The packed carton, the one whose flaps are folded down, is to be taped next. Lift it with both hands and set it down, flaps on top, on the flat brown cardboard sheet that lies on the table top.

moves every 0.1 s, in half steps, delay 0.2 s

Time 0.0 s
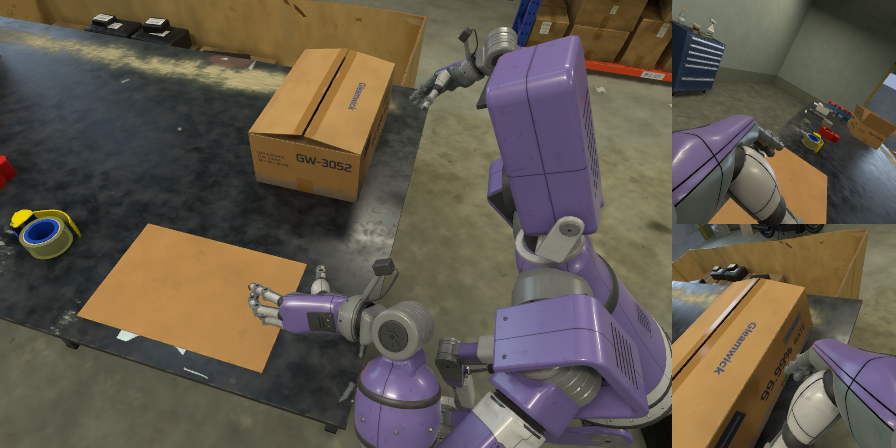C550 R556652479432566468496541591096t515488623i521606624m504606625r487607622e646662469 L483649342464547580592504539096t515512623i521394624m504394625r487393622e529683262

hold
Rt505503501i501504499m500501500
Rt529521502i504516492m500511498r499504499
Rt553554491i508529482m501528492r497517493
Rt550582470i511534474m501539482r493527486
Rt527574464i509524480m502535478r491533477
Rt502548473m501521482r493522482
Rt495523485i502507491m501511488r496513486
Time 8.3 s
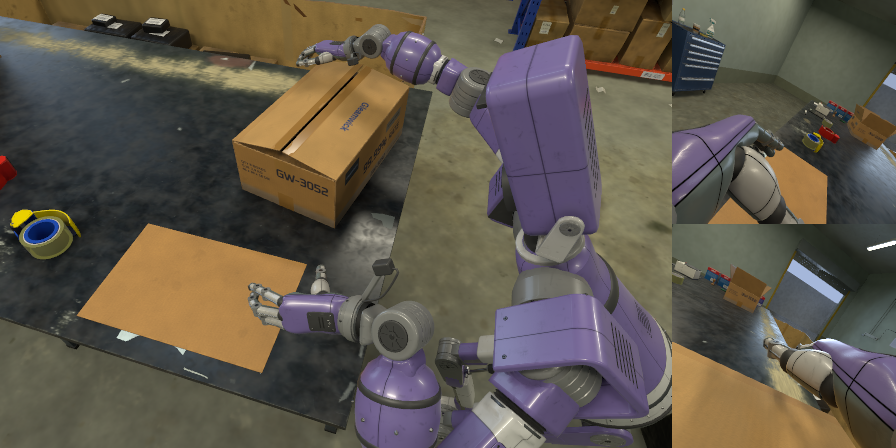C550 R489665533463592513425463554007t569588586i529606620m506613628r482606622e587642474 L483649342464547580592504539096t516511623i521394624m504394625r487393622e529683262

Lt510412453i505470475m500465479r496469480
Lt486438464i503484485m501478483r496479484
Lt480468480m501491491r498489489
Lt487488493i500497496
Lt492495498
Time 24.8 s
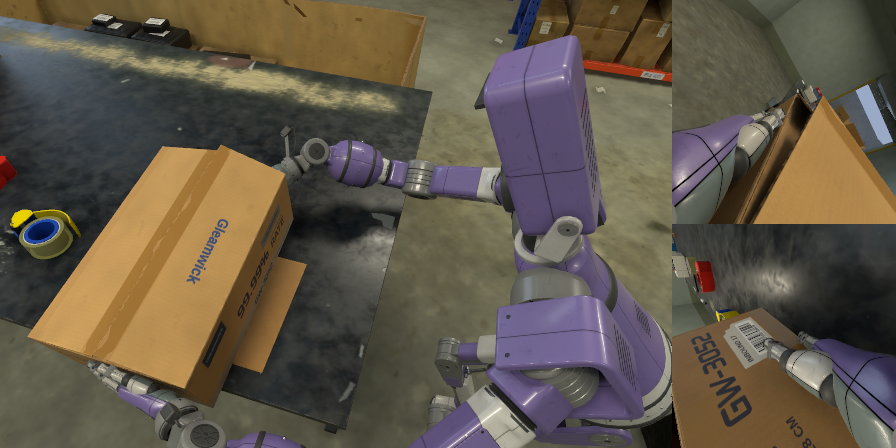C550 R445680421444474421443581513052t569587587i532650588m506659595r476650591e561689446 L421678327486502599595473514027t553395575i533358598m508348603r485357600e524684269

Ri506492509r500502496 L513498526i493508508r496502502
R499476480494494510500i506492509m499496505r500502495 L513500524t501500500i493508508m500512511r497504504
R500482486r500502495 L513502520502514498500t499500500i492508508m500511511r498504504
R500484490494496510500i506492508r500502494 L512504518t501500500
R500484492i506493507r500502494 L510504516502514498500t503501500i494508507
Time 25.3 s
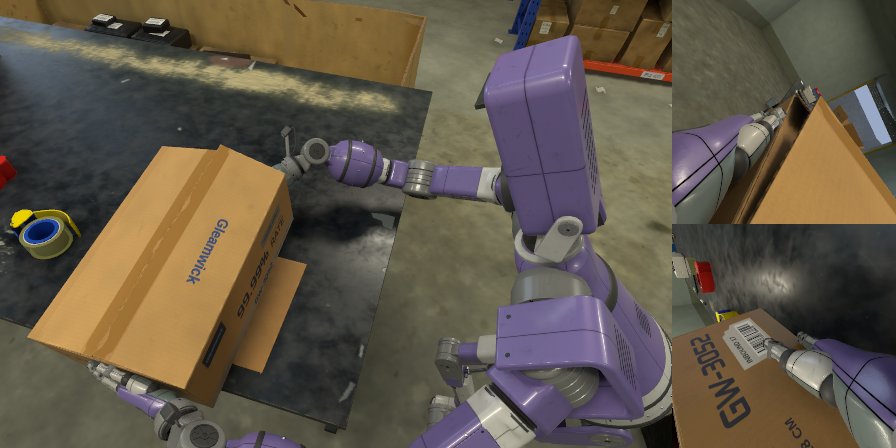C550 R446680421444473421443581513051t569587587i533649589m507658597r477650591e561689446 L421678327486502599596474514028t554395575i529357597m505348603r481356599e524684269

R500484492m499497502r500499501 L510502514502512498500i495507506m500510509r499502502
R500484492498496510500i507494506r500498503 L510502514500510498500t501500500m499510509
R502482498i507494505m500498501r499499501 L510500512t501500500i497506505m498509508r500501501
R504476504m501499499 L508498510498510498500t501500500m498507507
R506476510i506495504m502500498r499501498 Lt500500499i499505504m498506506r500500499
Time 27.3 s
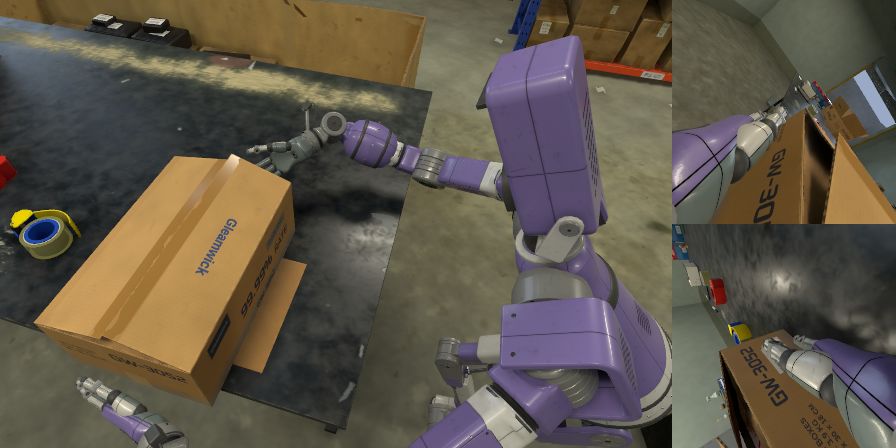C550 R458673443446469422440579510049t569587587i535644595m506657598r477648593e570686456 L421674317492512599597477510028t556396574i526357597m504349606r482355597e522678267

R540448503 L512458486
R530460499 L508466490
R516480500 L504482498
R504492500
hold
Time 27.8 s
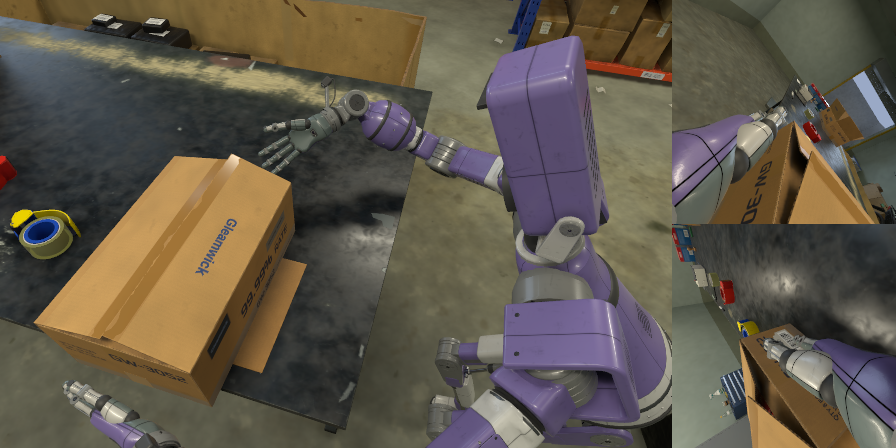C550 R470658446446469422440579511049t569587587i535644595m506657598r477648593e579683463 L424662311492512599597478510028t556396574i526357597m504349606r482355597e524673262

hold
L508470502488508502500
L516440506478516507500
L520432511474520509500
L525440519474522509500
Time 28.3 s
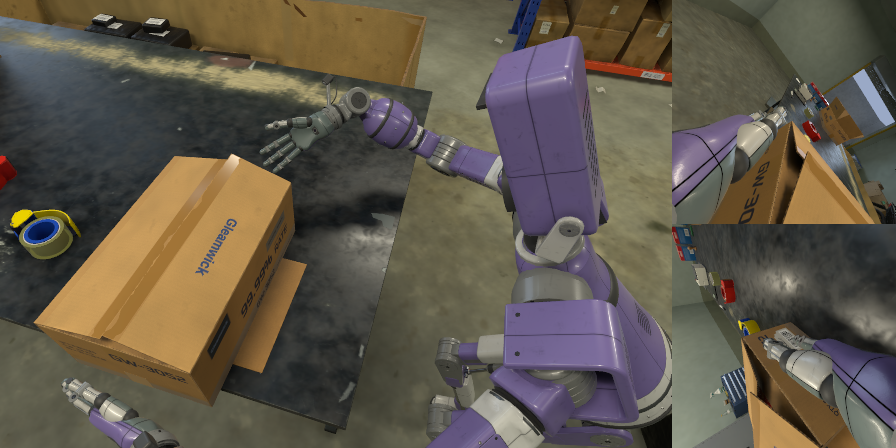C550 R471657445446469421439579510049t569587587i535644595m506657598r477648593e579683464 L425659312495515599597478508028t556396574i526357597m504349606r482355597e523671262

L527446525472522511500
L529456527472522511500
L529466529472522509500
L529474531472522509500
L531486533472522511500
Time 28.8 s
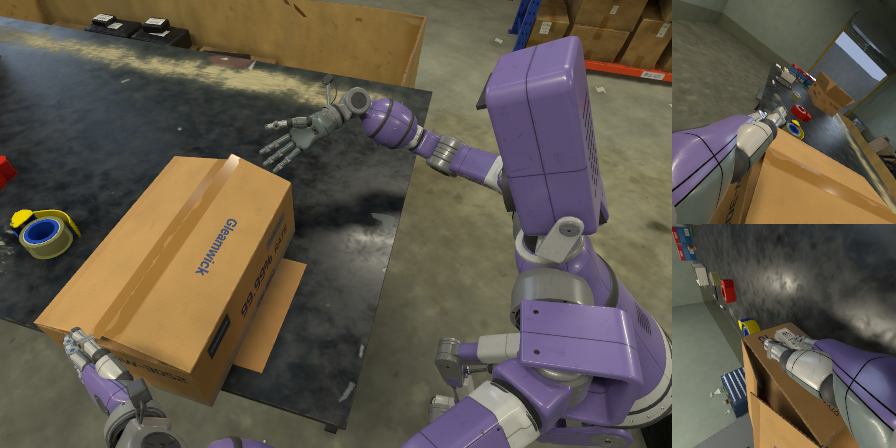C550 R471657445446469421439579510049t569587587i535644595m506657598r477648593e579683463 L433644317511539591599488493028t556396574i526357597m504349606r482355597e518658266

L529496533472522511500
L527508529474520509500
L525518529474522509500
L523530525476520509500
L519538524482514506500
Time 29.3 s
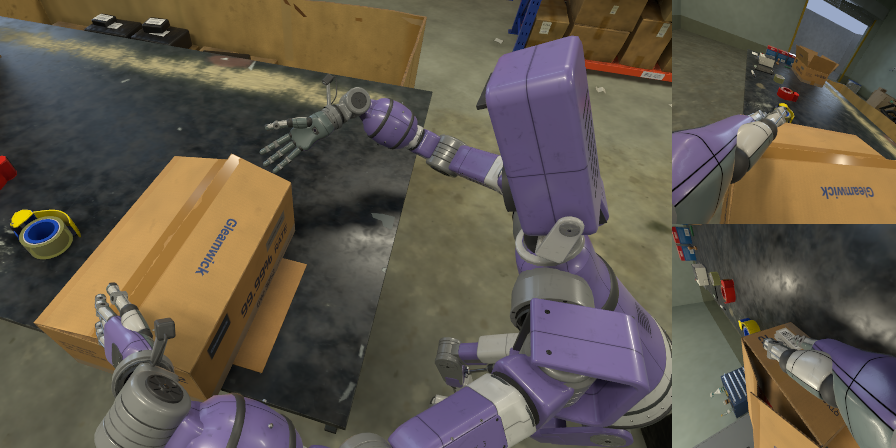C550 R471657446446469421439579510049t569587587i535644595m506657598r477648593e579683464 L441642324523562575597492476028t556396574i526357597m504349606r482355597e515652270

L515542520490508502500
L508540514e508518488
L504536510
L504532506500500500500
L502526504
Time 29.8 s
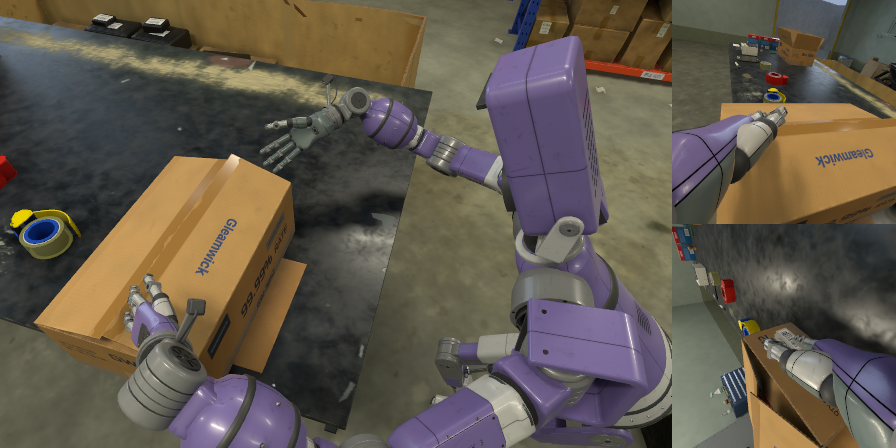C550 R471657446446469421439579510049t569587587i535644595m506657598r477648593e579683464 L446653330528573562594493466028t556396574i526357597m504349606r482355597e515655270

L500520502
L500512502r500501501
L500502500
L502482498
L502462494
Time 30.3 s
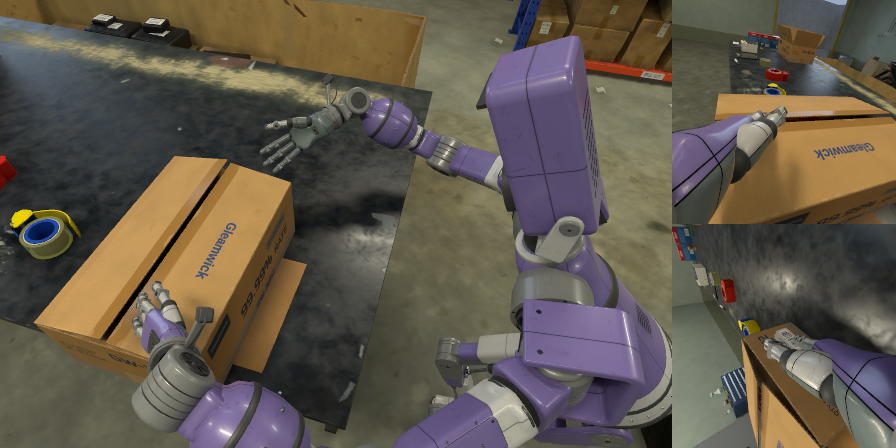C550 R471657446446469421439579510049t569587587i535644595m506657598r477648593e579683464 L446659331528573562594493467028t556396574i526357597m504349606r482355597e516659268

L506448484
L509444474
L513444456
L517450442
L520460433
